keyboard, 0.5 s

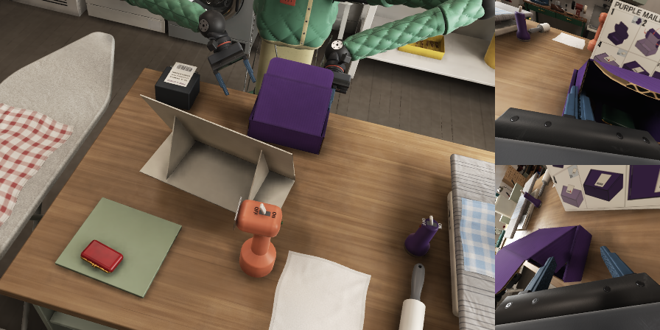R 64 936 1151, 48 59 -65, -87 45 -22, 84. L 343 954 1103, -22 34 -92, -98 -4 21, 2. Base. Camera 1060, 7 75 66, 100 -9 0

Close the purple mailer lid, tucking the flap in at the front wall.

R> d13 f4 s57 i9 q15 l11 L> x2
